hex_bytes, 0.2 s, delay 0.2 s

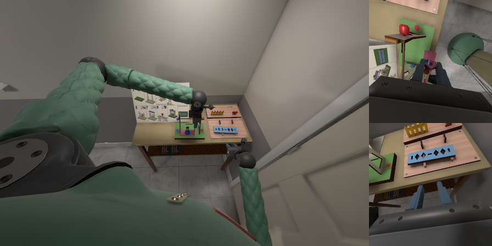R 312 756 395, -3 64 77, 100 0 3, 33. L 68 628 480, -1 100 -1, 1 -1 -100, 28. Base. Head 23 52. Camera 818, 0 79 61, 100 0 0

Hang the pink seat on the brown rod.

8027FC802800800800B2181478C82F80680A810D59800800800800800
